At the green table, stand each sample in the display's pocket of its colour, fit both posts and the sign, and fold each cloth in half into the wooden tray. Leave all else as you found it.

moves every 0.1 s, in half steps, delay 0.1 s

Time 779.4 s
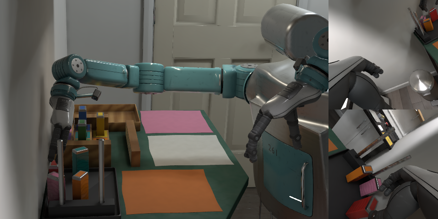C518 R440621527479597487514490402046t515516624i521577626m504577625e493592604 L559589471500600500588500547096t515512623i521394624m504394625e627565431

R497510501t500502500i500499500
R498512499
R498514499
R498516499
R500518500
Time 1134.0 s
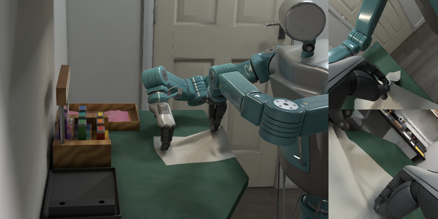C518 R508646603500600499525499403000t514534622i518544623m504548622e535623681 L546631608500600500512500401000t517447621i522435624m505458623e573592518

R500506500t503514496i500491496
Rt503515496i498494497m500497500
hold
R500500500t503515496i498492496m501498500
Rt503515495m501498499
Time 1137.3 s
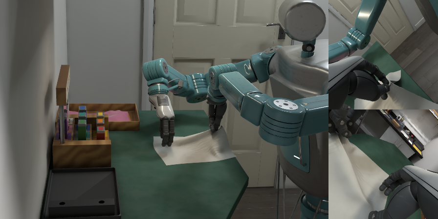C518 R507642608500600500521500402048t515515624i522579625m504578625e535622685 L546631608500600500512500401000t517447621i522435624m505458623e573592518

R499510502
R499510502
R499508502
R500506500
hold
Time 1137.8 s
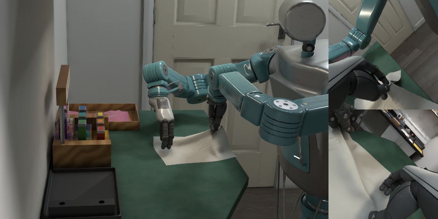C518 R507644609500600500521500402048t515515624i522579625m504578625e535623686 L546631608500600500512500401000t517447621i522435624m505458623e573592518

hold
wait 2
R500504500
R500506500
R500506500
R500504500
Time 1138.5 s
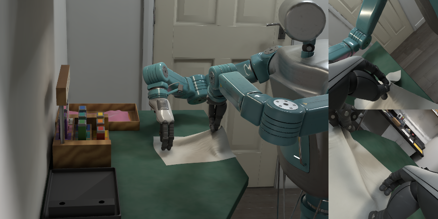C518 R507645609500600500521500402048t515515624i522579625m504578625e536624686 L546631608500600500512500401000t517447621i522435624m505458623e573592518

R500506500
R500506500
R500506500
hold
Ri499500500
Rm500500501
Rt500500501
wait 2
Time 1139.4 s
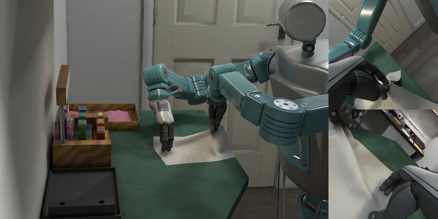C518 R507646609499600500521500402048t515515624i521579625m504578625e536624686 L546631608500600500512500401000t517447621i522435624m505458623e573592518

Rt500505500i500495500m500495500
hold
Rt500506500m500494500
R499504502i500496500
Rt500501499i500496500m500494499
Ri500496500m500494499
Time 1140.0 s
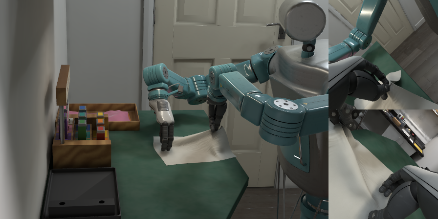C518 R507646609499600500521500402042t515517625i521573625m504574626e536624686 L546631608500600500512500401000t517447621i522435624m505458623e573592518

Ri501496501m500494500
R500504500i501496500m500495500
R500506500i500495500m500495500
Ri500493500m500495500
Rm500495500
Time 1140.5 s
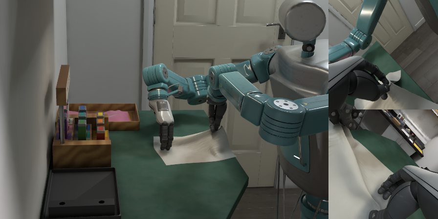C518 R507646609499600499521500402036t515517624i521569626m504566625e536624686 L546631608500600500512500401000t517447621i522435624m505458623e573592518

Ri500493499m500495500
Ri500491499m500495500
Ri500495499m500495500
Rm500495500
Rm500495500
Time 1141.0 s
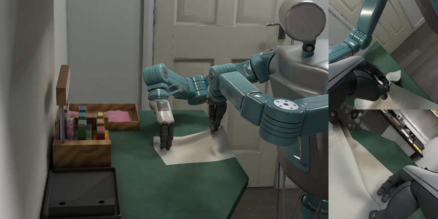C518 R507646608500600499521499402030t515517624i521565627m504558625e536624686 L546631608500600500512500401000t517447621i522435624m505458623e573592518

Rm500495500
Rm500495500
Rm500495500
R500508504m500495500
Rt500506500i500493498m500499499
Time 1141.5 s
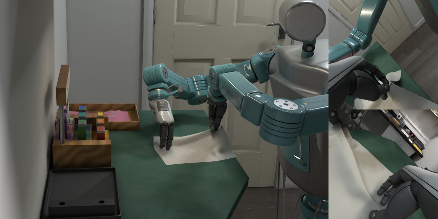C518 R507646608500600499521499402026t515517624i521566626m504551626e536624686 L546631608500600500512500401000t517447621i522435624m505458623e573592518

Rt501514499i500488497m500498498
Rt502521496i499484495m501496497
Rt502520495i499484495m501494497
Rt501517496m500494498
R501504498i500495499
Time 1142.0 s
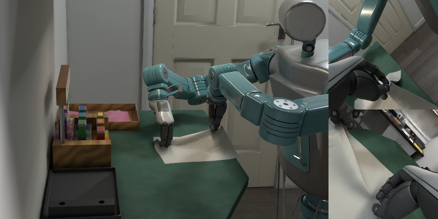C518 R507647609500600500521500402000t516533622i520551622m505546623e536624686 L546631608500600500512500401000t517447621i522435624m505458623e573592518

Rt501510498i500495499m500495499
Rt501512496i500493498
Rt501513496i500492498
hold
Rt500514496i499492498
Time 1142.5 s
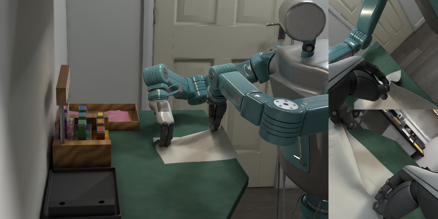C518 R507646609499600500521500402000t517534623i521549623m504544624e536624686 L546631608500600500512500401000t517447621i522435624m505458623e573592518

Ri499492497
Rt500515496
Ri499492496
Rt500516495
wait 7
R500504500
hold
Ri499491496m501495497
hold
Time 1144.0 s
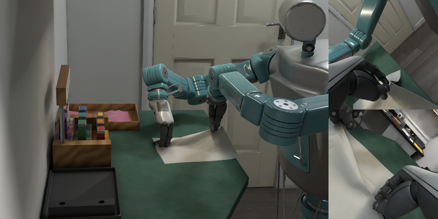C518 R507646609499600500521500402000t517535623i521548624m504545625e536624686 L546631608500600500512500401000t517447621i522435624m505458623e573592518

hold
hold
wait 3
R503500499
R503496499
R501492498
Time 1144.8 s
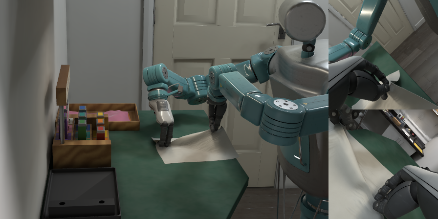C518 R507646609500600500521500402000t517535623i522548624m504544624e536624686 L546631608500600500512500401000t517447621i522435624m505458623e573592518

R500488500
R500484500
R500482500
R499480497
R500478496
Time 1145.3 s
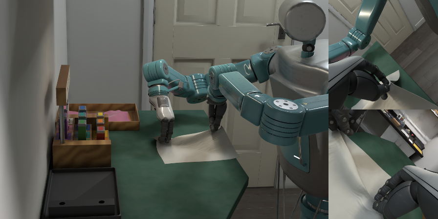C518 R507642609500600500521500402000t517535623i522548624m504544624e535622686 L546631608500600500512500401000t517447621i522435624m505458623e573592518

R500476496
R500476496
R502478496
R502478494
R501480494
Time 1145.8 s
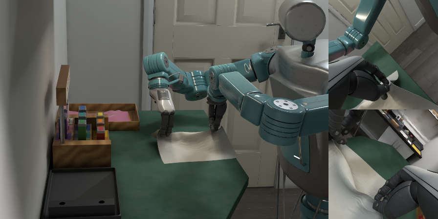C518 R507636608500600500521500402000t517535623i522548624m504544624e534619684 L546631608500600500512500401000t517447621i522435624m505458623e573592518

R501482494
R501484494
R500486496
R501492498
R501496498
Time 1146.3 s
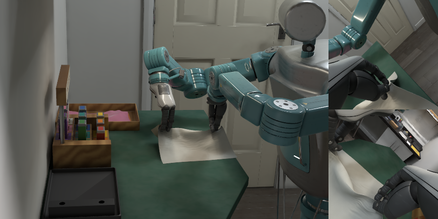C518 R507632606500600500521500402000t517535623i522548624m504544624e533617682 L546631608500600500512500401000t517447621i522435624m505458623e573592518

hold
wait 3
R500498500 L500498500
R500496500 L500494500
R500492500 L500490500
R499486502 L500488500
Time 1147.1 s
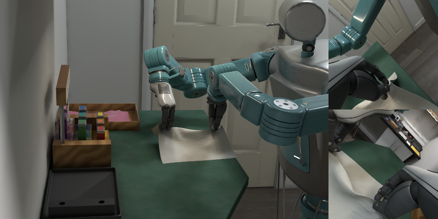C518 R507631606500600500521500402000t517535623i522548624m504544624e532616682 L546631608500600500512500401000t517447621i522435624m505458623e573591518

R497482501 L499484502
R498480499500502500500 L499480502
R498476499 L499476502
R497472501500502500500 L497474501500498500500
R496470500 L497470503
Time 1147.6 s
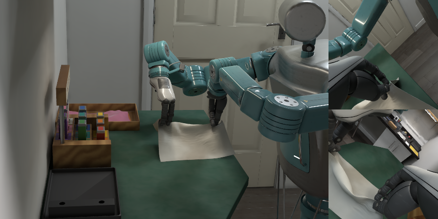C518 R507626606500600500520500402000t517535623i522548624m504544624e532613681 L546626608500600500512500401000t517447621i522435624m505458623e573589519

R496470500500502500500 L497470503
R496468500500504500500 L497468503500498500500
R495466502 L498466504
R493464501500502500500 L497466503500498500500
R493464501500504500500 L497466503
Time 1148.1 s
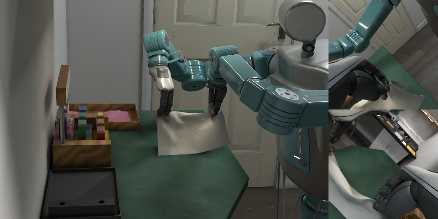C518 R506618606500600500518500402000t517535623i522548624m504544624e530608679 L545617609500600500514500401000t517447621i522435624m505458623e572585520

R493466501500504500500 L496466505500498500500
R493466501500504500500 L496466505e498476510
R493466501500504500500 L497468503500498500500e501472507
R493468501500504500500 L497468503500498500500e502476505
R493470501 L496470505500498500500e499484508
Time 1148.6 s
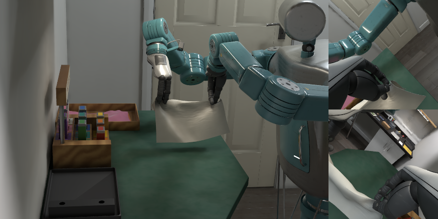C518 R504608607500600500515500401000t517535623i522548624m504544624e529601677 L544608610500600500515500401000t517447621i522435624m505458623e572579522

R495474502500502500500 L498472506500498500500
R496476500500504500500 L498476504500498500500
R496476500 L497478503
R496480500500502500500 L497482503500498500500
R496486500500502500500 L497486501
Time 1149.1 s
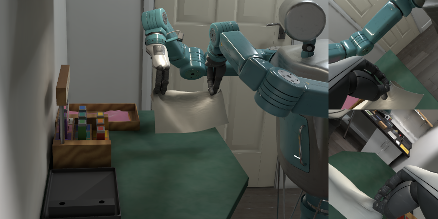C518 R502601607500600500512500401000t517535623i522548624m504544624e529596676 L544601611500600500517500401000t517447621i522435624m505458623e571575524

R497490501 L499490502
R498492499 L499494502
L500496500
R500500500
hold
